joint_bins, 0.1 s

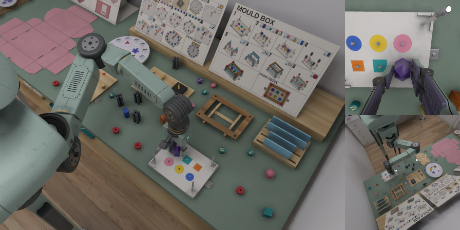R joints -31 102 87 128 79 85 84, 537 -208 43, 0 0 -100, 2 100 0, 35. Torso joints 619. Base. Camera 113 -516 987, 46 36 -81, 61 -79 0

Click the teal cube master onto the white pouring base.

128 129 125 128 125 130 128 88 128 128 128 128
